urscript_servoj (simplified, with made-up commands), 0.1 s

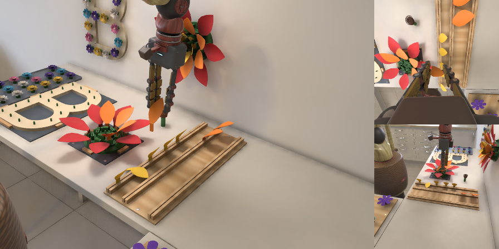R joints 6 7 39 75 5 62 -21, 612 -41 183, -4 8 -100, 21 -97 -8, 35. Torso joints 216. Base. Camera 53 -737 647, 59 62 -51, 74 -66 6
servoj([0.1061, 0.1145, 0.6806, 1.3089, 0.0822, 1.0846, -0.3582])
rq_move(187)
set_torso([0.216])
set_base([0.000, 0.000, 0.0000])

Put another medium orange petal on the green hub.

servoj([0.0686, 0.0787, 0.6919, 1.3506, 0.0646, 1.0992, -0.7222])
rq_move(189)
set_base([0.000, 0.000, 0.0001])
